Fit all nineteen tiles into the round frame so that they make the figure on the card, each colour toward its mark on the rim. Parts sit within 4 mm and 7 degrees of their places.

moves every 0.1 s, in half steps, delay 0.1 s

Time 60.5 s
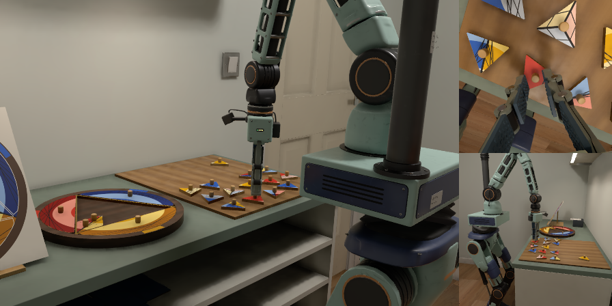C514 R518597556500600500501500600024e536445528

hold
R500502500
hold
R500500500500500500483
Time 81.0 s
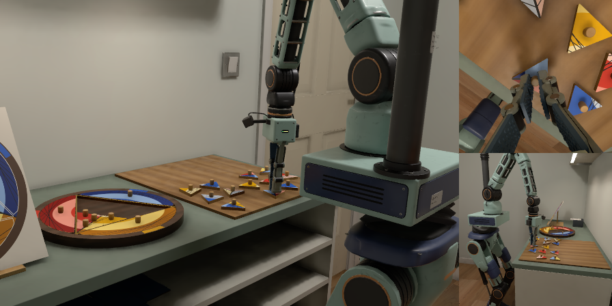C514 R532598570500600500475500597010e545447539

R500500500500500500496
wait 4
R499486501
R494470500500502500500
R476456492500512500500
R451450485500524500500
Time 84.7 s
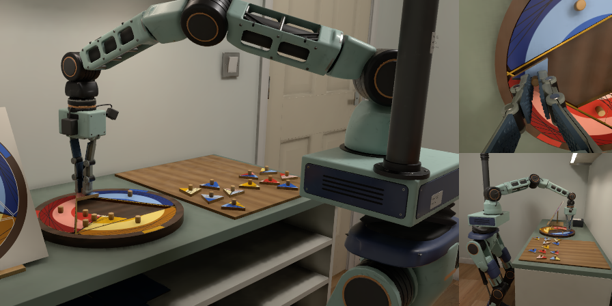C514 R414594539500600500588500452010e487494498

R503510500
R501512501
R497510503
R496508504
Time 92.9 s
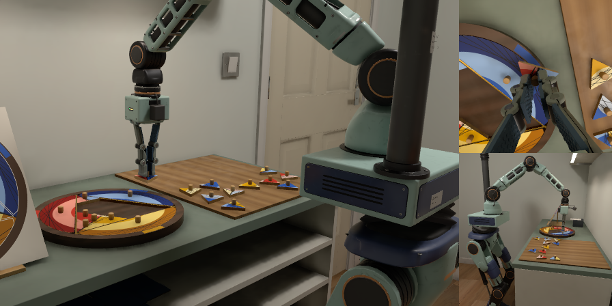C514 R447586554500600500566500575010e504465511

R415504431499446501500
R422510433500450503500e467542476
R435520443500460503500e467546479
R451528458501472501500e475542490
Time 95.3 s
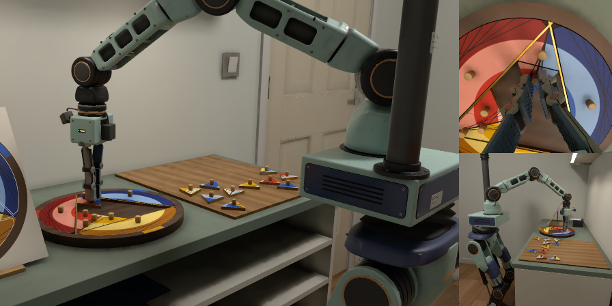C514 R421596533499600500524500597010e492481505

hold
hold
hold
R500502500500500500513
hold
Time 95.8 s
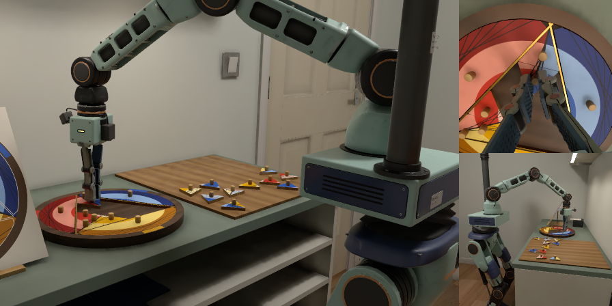C514 R421596533499600500524500597010e492482505

hold
hold
hold
hold
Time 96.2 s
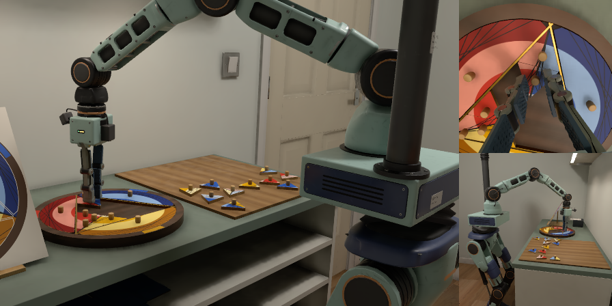C514 R421596533499600500524500597023e492482505

R501492501
R504478502
R518466511500506500500
R543462526500516500500
R569468543500528500500
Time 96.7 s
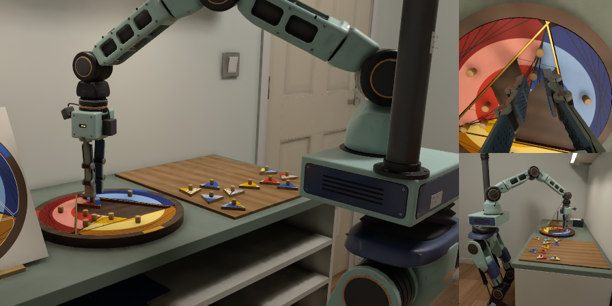C514 R422592534499600500526500597023e494478505

R585482552500536500500
R592492556499540499500
R595498557499540499500
R595500557499540499500e529466511
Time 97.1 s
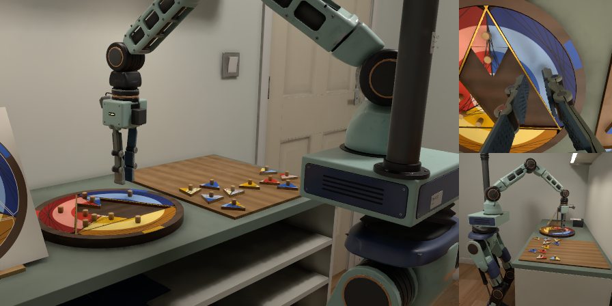C514 R440587544499600500549501587023e503465508

R595500557500540497500
R594500558500540497500
R595500559499540499500
R595500557499540499500
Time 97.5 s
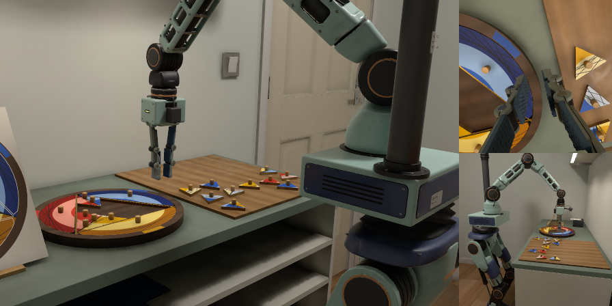C514 R464587558499600500576501565023e511457513

R597500558501540499500
R595500557501540499500
R594500558499540499500
R595500559499540499500
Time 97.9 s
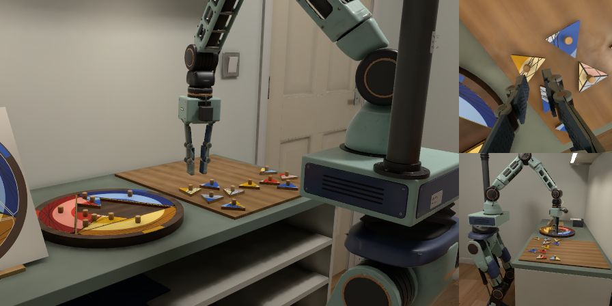C514 R483587569499600501591501542023e517453517

R594500558500540497500
R594500555501540499500
R594502555500540500500e520500531
R595500557500540500500
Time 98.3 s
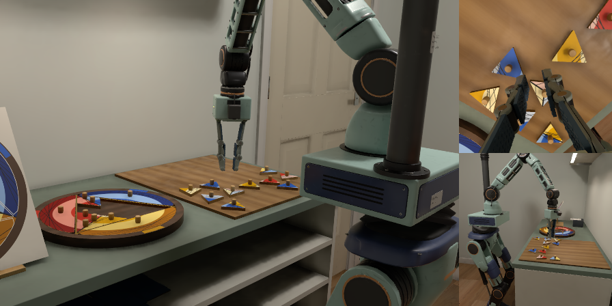C514 R506587583499600500600501508023e524452527

R594502555499540499500
R584504550499536499500
R570508544501530499500
R550510531501520499500
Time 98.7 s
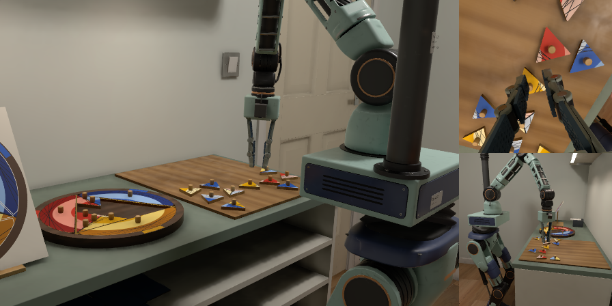C514 R524588594499600499598500482023e527453533

R529512517
R512512508
hold
hold
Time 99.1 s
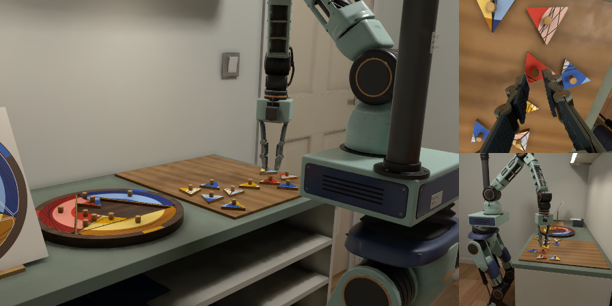C514 R532590598500600500596500473023e529455538

R499498501500502500500
R500500500
R500500500500500500500
R499506499
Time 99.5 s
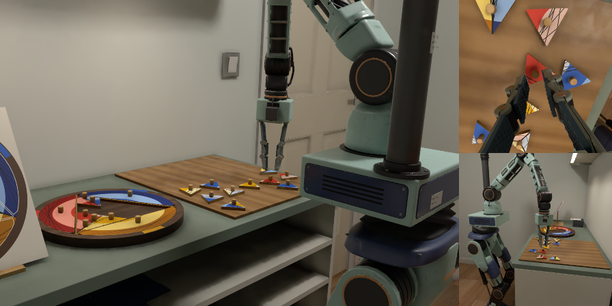C514 R532590598500600500596500473023e529455538

R499514499
R499524499
R500532500
R500530500
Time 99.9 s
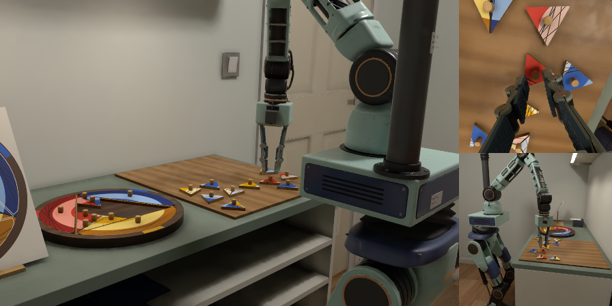C514 R532594598500600500596500473023e528458541

R500520500
R500510500
hold
hold
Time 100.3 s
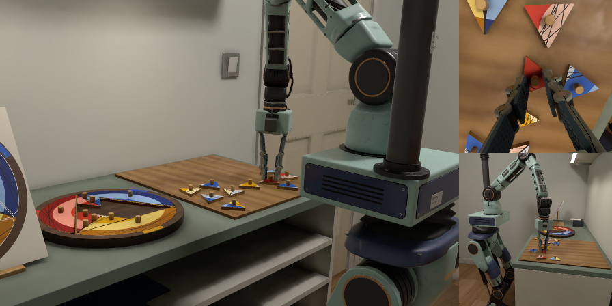C514 R532598598500600500596500473023e527459542

R500500500500500500483
hold
hold
hold
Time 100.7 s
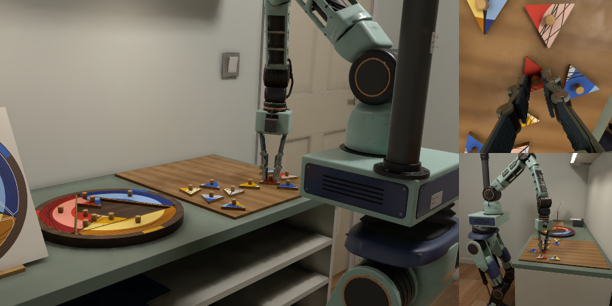C514 R532598598500600500596500473011e527459542

hold
hold
R500500500500500500496
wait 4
R499484499
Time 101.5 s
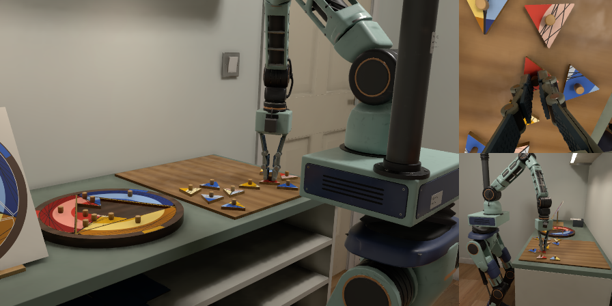C514 R532598598500600500596500473010e527459542

R494468497500498500500
R478454485500484500500
R456452470500468500500
R433462453500450500500
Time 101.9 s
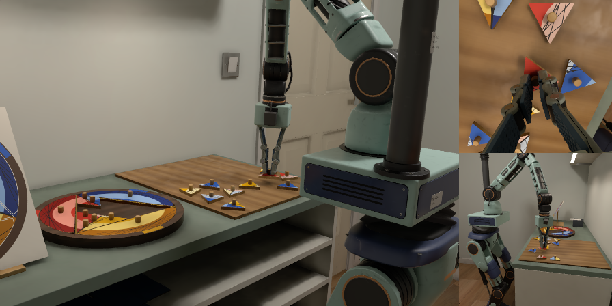C514 R529592597500600500598500478010e528455538

R416480441499436499500
R411494441499430499500e482490460
R408498441500428500500e482494465
R408500438500426500500e486496470
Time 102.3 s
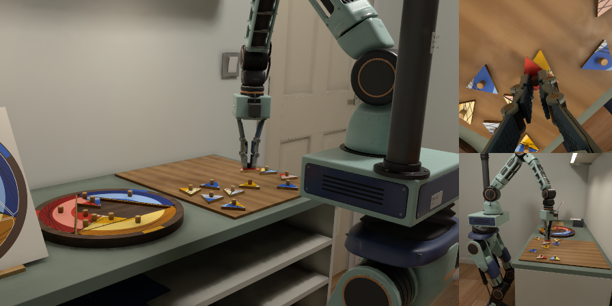C514 R512587585500600500597500523010e526451528

R412500439500428500500e486500475
R412500439499430501500e484502477
R409500439499428501500
R409500439500428500500
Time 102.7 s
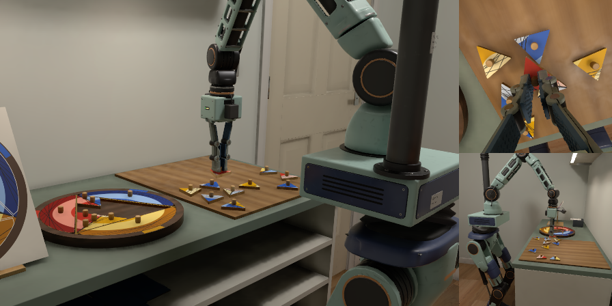C514 R489586570500600500565500576010e521451520

R411500438501428501500
R411500438500428503500
R409500439499428501500
R411500441500430500500
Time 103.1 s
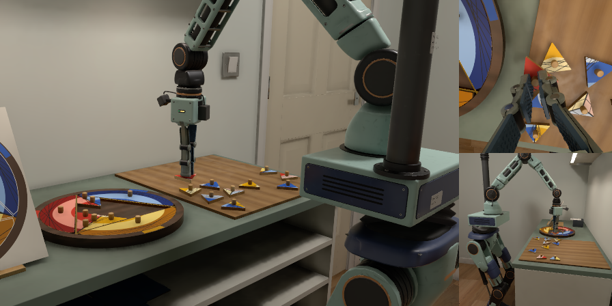C514 R472586558500600500521500598010e518453518

R409500439500428500500
R411500438500428503500
R409500439500428503500
R411500438501428501500
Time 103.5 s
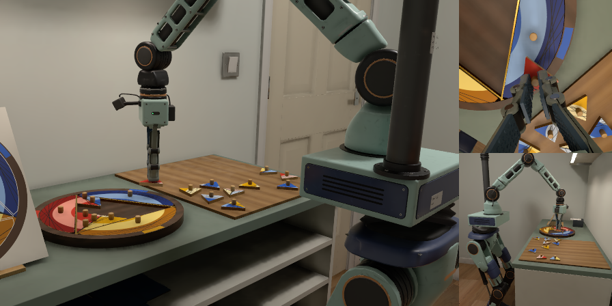C514 R449587544500600500460500592010e509460515

R411500438500428500500
R412504439499430501500e458548487
R415510442499434501500e458552487
R427520450500444503500
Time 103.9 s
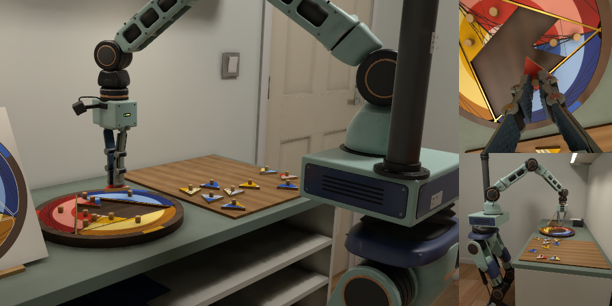C514 R429587531501600500418501558010e500471513

R446528465500460503500
R470530482500480503500
R488524492
R499512499
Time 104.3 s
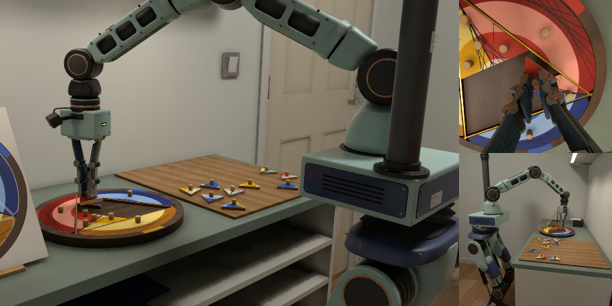C514 R420592524501600500406501535010e495479512

hold
R500500500500500500500
hold
hold
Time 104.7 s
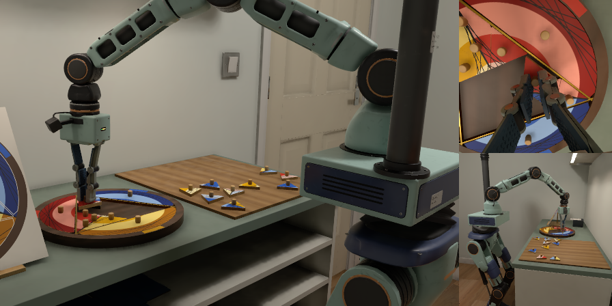C514 R419594524500600500406500535010e495479512

R499504501501500499500
R496508501
R497512500
R499512501
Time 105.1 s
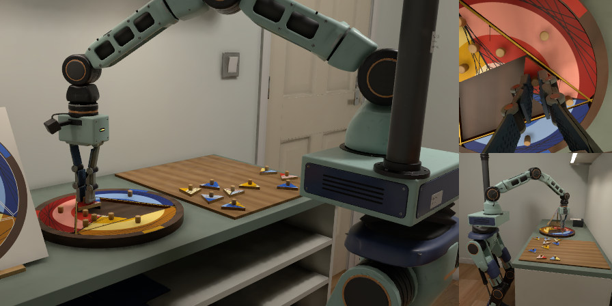C514 R419595524501600500406500535010e494481512

R498508504500500500500
R497506506
R497504503
R500504500
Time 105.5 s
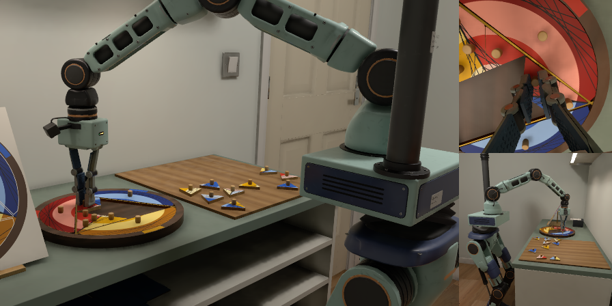C514 R418597524501600500406500535010e493482512

R500502500
hold
hold
R500502500500500500513
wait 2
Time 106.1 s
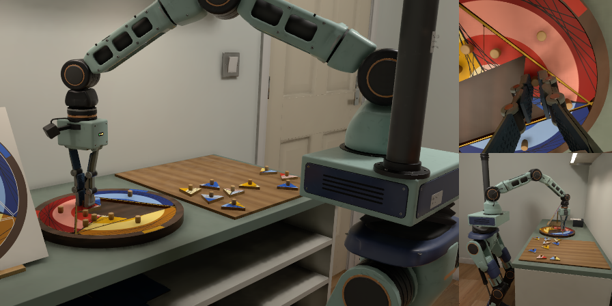C514 R418597525501600500406501535015e493483512

hold
R500492500
R501478501
R518464508
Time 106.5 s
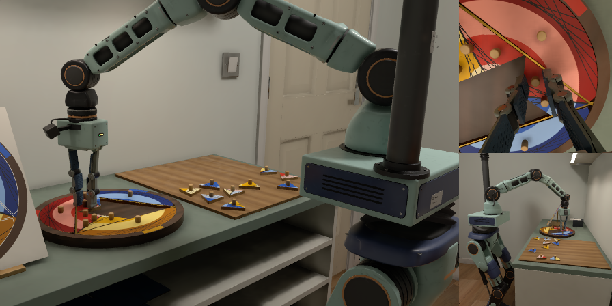C514 R418597525501600500406501535024e493483512

R543456520500502500500
R568462536500506500500
R586478546499508499500
R595492551499508499500
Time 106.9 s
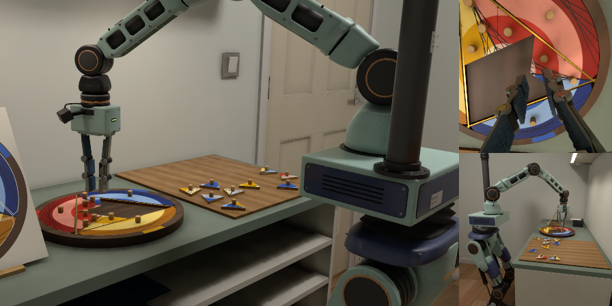C514 R430588530500600500407500538024e503468516

R598496551500508500500
R598498551501508499500
R598500551500508497500
R598500551499508499500
